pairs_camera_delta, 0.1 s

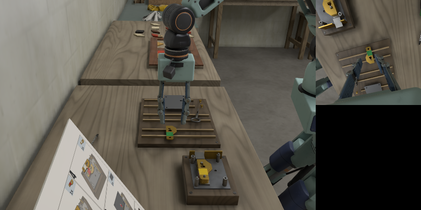R 44 32 905, -2 89 45, -100 -2 -1, 48. Base. Camera 520, 1 -89 -46

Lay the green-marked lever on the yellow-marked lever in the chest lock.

position x=-4 y=+8 z=+16 rotation rx=+0.2 ry=+0.0 rz=+0.0
